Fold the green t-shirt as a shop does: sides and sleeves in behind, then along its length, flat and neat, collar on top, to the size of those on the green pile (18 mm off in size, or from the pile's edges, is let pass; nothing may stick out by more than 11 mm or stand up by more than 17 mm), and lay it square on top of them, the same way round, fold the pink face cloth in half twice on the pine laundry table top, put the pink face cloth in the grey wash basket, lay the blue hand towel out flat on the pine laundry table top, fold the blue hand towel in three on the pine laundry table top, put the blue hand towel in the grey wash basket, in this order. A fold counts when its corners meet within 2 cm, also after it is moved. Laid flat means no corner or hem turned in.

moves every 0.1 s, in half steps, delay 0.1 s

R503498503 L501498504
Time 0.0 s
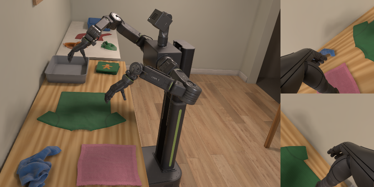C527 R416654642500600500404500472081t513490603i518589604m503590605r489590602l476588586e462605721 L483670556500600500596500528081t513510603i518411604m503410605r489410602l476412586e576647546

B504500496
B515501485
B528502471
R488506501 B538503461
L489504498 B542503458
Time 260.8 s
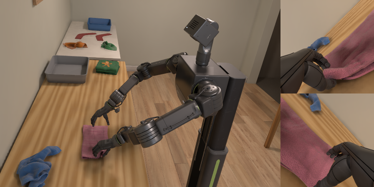C527 R461732586504600501402504480078t512494604i518584605m503585605r489585602l477584588e525665650 L469736525473596499596527506036t513483605i517434605m504434605r489436602l477434592e523657467

Lr500493500
L500498500
Ll500499500
hold
L504500499500500498500l500499500
L506502499i500499500r500499500l500499500
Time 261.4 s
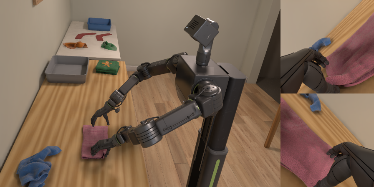C527 R461732586504600501402504480078t512494604i518584605m503585605r489585602l477584588e525665650 L468736524472596498596528507056t512495605i517427605m504427606r489427602l477426592e523657467

L508504498501500496500l500498500
L508506500501500494500
L508506500500500492500
L510506500500500492500
L510504500501500494500
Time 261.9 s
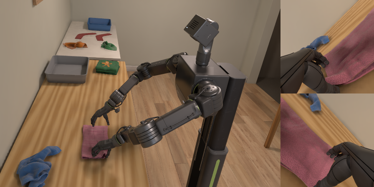C527 R461732586504600501402504480078t512494604i518584605m503585605r489585602l477584588e525665650 L469737525477597498597523507056t512495605i517426605m504427606r489426602l477426592e522657468

L510504500501500494500
L510502500
L512500499
L510500500500500498500
L510500500t501501499
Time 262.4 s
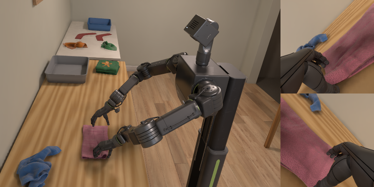C527 R461732586504600501402504480078t512494604i518584605m503585605r489585602l477584588e525665650 L472738525480598499598520507055t512494605i517426605m504427606r489426602l477426592e523657467

hold
L504500499
Lt500501500
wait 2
L502496500501502504500
L502494500501502506500
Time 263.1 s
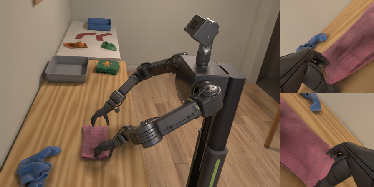C527 R461732586504600501402504480078t512494604i518584605m503585605r489585602l477584588e525665650 L472738525481598498598519507056t513495604i517426605m504427606r489426602l477426592e523657467

L502492500502500508500
L501490498502500508500i500499500m500499499r500499500l500498499
L500490498499500506500
L500490498499500506500t500501500i500499500m500498500r500499500l500497499
L496490499499500506500i500499500r500499500
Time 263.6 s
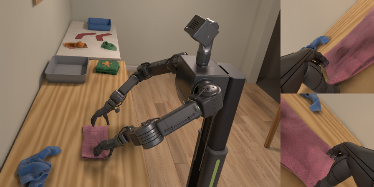C527 R461732586504600501402504480078t512494604i518584605m503585605r489585602l477584588e525665650 L472736525476597499597524506057t513495604i517426605m504426605r489425602l478427592e523657466

L493490497499500506500t500502500i500498500m500498500r500498500l499496499
L491492498e495494505
L489494498t500502500i500498500r500498500l500498499e493492506
L487498499m500499500
L485498497500500498500t500502500m500499500l500498499
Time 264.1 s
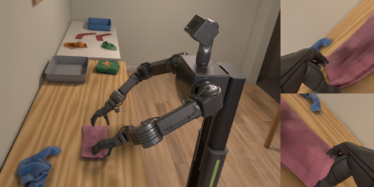C527 R461732586504600501402504480078t512494604i518584605m503585605r489585602l477584588e525665650 L470735524473596499596527506061t513497604i518423605m503424605r489423602l477423591e523656466

L485498497501500498500
L487498497501500496500
L489500496501500496500
L491502498501500496500
L494504499501500494500
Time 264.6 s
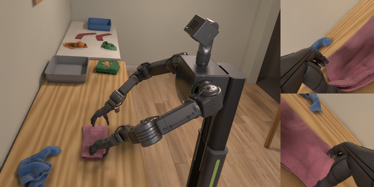C527 R461732586504600501402504480078t512494604i518584605m503585605r489585602l477584588e525665650 L466735524475597499597525506064t513499604i518423605m503423605r489423602l477424591e522655467

L494506499501500494500
L496508499
L500508498501500496500
L501508498
L502506500499500496500
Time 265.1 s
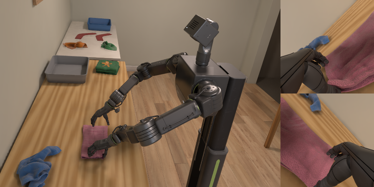C527 R461732586504600501402504480078t512494604i518584605m503585605r489585602l477584588e525665650 L465737524480598500598520506064t513499604i518423605m503423605r489423602l477424591e522656468

L502504500
hold
hold
L502502500500500498500
L502504500501500496500
L502504500501500494500
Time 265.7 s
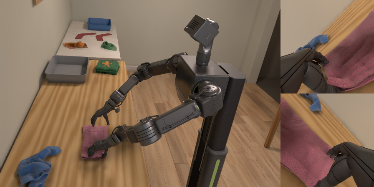C527 R461732586504600501402504480078t512494604i518584605m503585605r489585602l477584588e525665650 L465738524481598499598519506063t513499604i518423605m503423605r489423602l477424591e521656468

L501506498500498492500
L501508498501498487500t500501500
L500508498501500485500t500503500i500498500m500498500r500498500l499496499e492490510
L498506499501500487500t500504500e492490510
L496506499t499505500
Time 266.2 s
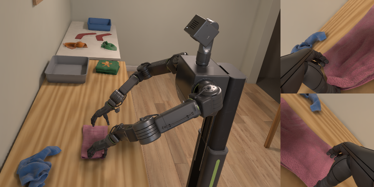C527 R461732586503600501402504480078t512494604i518584605m503585605r489585602l477584588e525665650 L465739524490599499599510507062t513497604i518423605m503423605r489422602l477423591e521654469

L496504499t500509500i500495500m500496500r500496500l500496498
L496504499t500507500i500497500m500498500r500498500l500498499
L495504497500500500500t500511498i500492499m500494500r500494500l500495498
L495506497t500509497
L495506497500500500500t500511496i500492498m500494500r500494500l500496498
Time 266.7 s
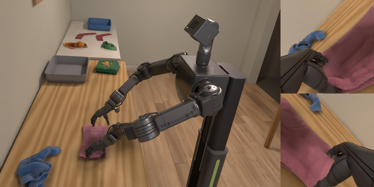C527 R461732586503600501402504480078t512494604i518584605m503585605r489585602l477584588e525665650 L464739524493600500600507507073t512504605i518417605m503418605r489418602l476417589e520653470

L496504499m500497500r500498500l500499499
L498502499t501507497i500495498m500495500r501497500l500497498
L498502499t501504498m500495500
Lt501501500m500495500l500498499
Lt501497502i500501501m500496500r500499500
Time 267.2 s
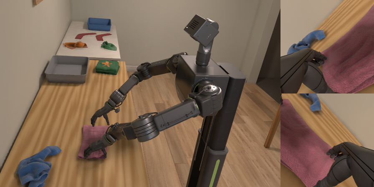C527 R461732586504600501402504480078t512494604i518584605m503585605r489585602l477584588e525665650 L462739524494600500600506507081t513514601i518409603m503412605r490411602l476413586e519653471

Lt501495502i500503501
Lt501494502
Lt501493502i500502501m500498499
Lt501493502i500501501
Lt501492502
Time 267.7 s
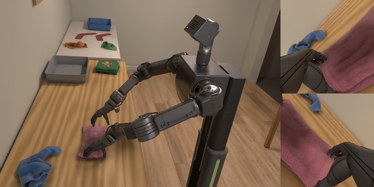C527 R462732586503600501402504480078t512494604i518584605m503585605r489585602l477584588e525665650 L462739524494600500600506507081t513511602i518410604m504409605r490410602l476412586e519653471

Lt501492503i500502501m499500500
Lt501492502
Lt501493501m500501500
Lt501494500m500501500
Lt501496500m500502500
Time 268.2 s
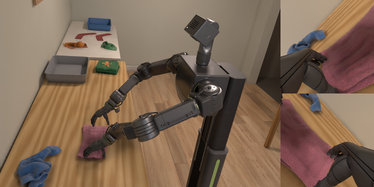C527 R462732586503600501402504480078t512494604i518584605m503585605r489585602l477584588e525665650 L462739524494600500600506507081t513508604i517411604m503409605r490410602l476412586e519653471

Lt500498500
Lt500501499
Lt500501500
Lt500499500i501500500
Lm501501501
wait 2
L504498499499500504500t499499501
L506492501499502506500
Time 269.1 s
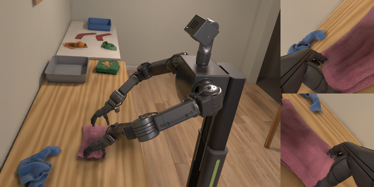C527 R461732586503600501402504480078t512494604i518584605m503585605r489585602l477584588e525665650 L462739524494600500600506507081t514506603i518413605m504411606r490410602l476412586e519653471

L511488502500502508500i500498500
L513486501
L515484501t500501500m499500500
L515480503t500503500i499501500m499501499r500502500l500501501
L515478503500498498500t500504500i499501501r500501500e495482497
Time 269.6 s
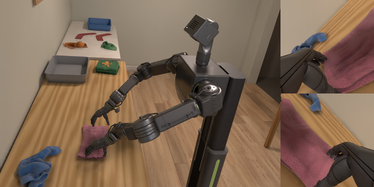C527 R461732586504600501402504480078t512494604i518584605m503585605r489585602l477584588e525665650 L464736524490599500599510506081t513506604i518411604m503411606r490410602l476412586e520653469

L513478503499498496500t500501500i500502501m500501500r500502500
L511480504501498494500m500501500
L509482504500498492500t500499500i500502501r500502500l500501501
L507482503500498492500t500494501i500505501m500502500
L505486503500498492500t500499500i500501500
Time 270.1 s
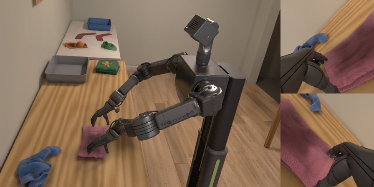C527 R461732586504600501402504480078t512494604i518584605m503585605r489585602l477584588e525665650 L466732525494600499600506508081t513508604i518414605m503413605r490413602l476414587e519649468

L502490501t500494502i500502501m500502501
L502494501501500498500t500502500i500498499m500501500
Lt500502500i500499500
Lm500499500
Lm500499500
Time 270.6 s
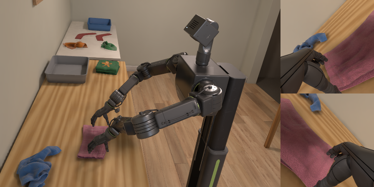C527 R461732586504600501402504480078t512494604i518584605m503585605r489585602l477584588e525665650 L467731526497600500600503508079t513506605i518414605m503415605r490414602l476414587e519648468

R502498501t501501500i500499500r500499500l499500500 L500498500t500501500i500499500m500498500r500499500
R501494514m500499500l499500500 L496498509t500501500
R498488527500498502500t500502500i500498500m500497500r500498500l500499500 L491494521t500502500i500498500m500498500r500498500l500499499
R497482540499498504500t500505501i500497501m500498500 L487494532
R498480544t500502500i500498500m500498500r500498500l500499500 L484494537500498498500t500502499i500498499m500498500r500498500l500498499
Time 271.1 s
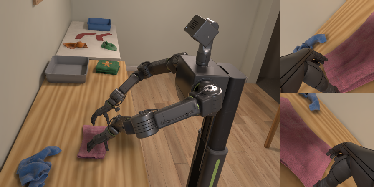C527 R461731589503600501402503479075t513496605i518582605m503583605r489583602l477581589e525664652 L465730528497600500600503508081t513508604i518413605m503413605r490412602l476414587e518648470

R499478549499496502500t500503500i500498500r500497500 L483494543l501500500e484498545
R498476554500496502500t500509501i500495500m500497500r500495500l500499501 L482494547500496498500t500502500i500498500m500498500r500499500l501500500
R497472556501494504500t500503500i500497500m500495500 L480496554500496500500l500499500
R499470556500494502500t500502500i500499500m500498500r500495500l500498501 L481498560500494500500
R502470553500492502500t500508500i500496500m500497500r500496500 L481500566500494500500
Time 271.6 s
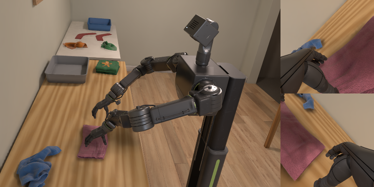C527 R460725601500600500403500476063t513503605i518577606m504579605r489578602l477578590e530658659 L461729539498600499599502511081t513510603i518412605m503410605r490410602l477412586e515648480

R506470550500490500500t500501499m500496500r500496500l500495501 L482504570500492500500e493516582
R508472543500490500500t500501499m500495500r500495500 L485510567500490502500
R509472537500490500500t500501499i500497500m500495500r500495500l500495500 L488514560500490502500
R511476528500490500500t500504500i500496500m500495500r500495500l500497500 L493520541500490502500e515542554
R509480520500492500500t500505500m500495500r500495500l500496500 L497528521e520550534
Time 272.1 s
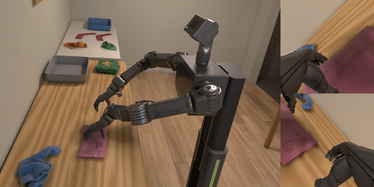C527 R461719612500600500405500469054t513506604i518573606m504573605r489571602l477571592e535650666 L457732554499600499598502517081t513511603i518413605m503410605r490410602l477413586e514653497

R507486513t500505500i500496500m500495500r500496500 L501534506500496502500e522554522
R505492505500498500500t500504500i500496500m500495500 L502536500e520546516
Rt499500500i500499500m500499500 L502524500500498500500e515530513
R502498500t500507500i500497500m500498500
Rt500502500 L504502499
